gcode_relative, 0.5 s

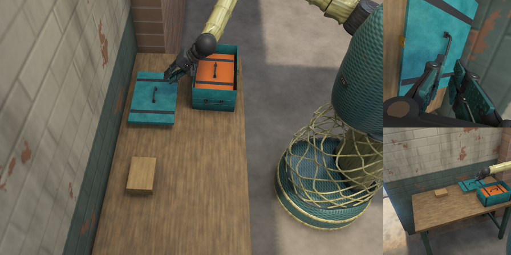R 882 -187 163, 66 -8 -75, 74 -15 66, 17. Camera 902 853 1191, -6 -59 -81, -99 11 0

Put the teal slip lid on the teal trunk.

G91 G1 X35.4 Y8.6 Z-19.6 A-1.8 B0.9 C-0.2 S17.5
